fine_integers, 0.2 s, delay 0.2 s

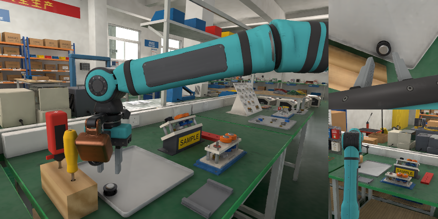R 810 110 79, 0 0 -100, -96 -28 0, 37. Camera 500 513 340, 36 -91 -19, -93 -37 4
80983,11020,7890,25055,-18878,5,3748

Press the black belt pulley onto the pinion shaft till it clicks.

80955,11021,6229,25085,-18905,30,3748
